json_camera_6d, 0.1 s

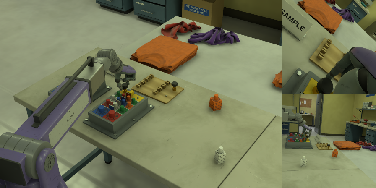R -74 -41 1821, 3 82 58, 62 -47 63, 13, tips 16 25 122, 15 71 123, 6 35 80, -8 30 75, -17 31 65. Base. Camera 1115, -3 -82 -58
{"arm": {"position": [-0.074, -0.041, 1.821], "rotation": [-0.783, -0.337, 0.522, 0.621, -0.469, 0.628], "gripper": 0.013, "thumb": [0.016, 0.025, 0.122], "index": [0.015, 0.071, 0.123], "middle": [0.006, 0.035, 0.080], "ring": [-0.008, 0.030, 0.075], "little": [-0.017, 0.031, 0.065]}, "base": [0.000, 0.000, 0.000]}

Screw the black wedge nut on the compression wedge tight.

{"arm": {"position": [-0.074, -0.041, 1.821], "rotation": [-0.783, -0.337, 0.523, 0.621, -0.469, 0.628], "gripper": 0.013, "thumb": [0.003, 0.026, 0.122], "index": [0.027, 0.069, 0.124], "middle": [0.006, 0.035, 0.080], "ring": [-0.008, 0.030, 0.075], "little": [-0.017, 0.031, 0.065]}, "base": [0.000, 0.000, 0.000]}
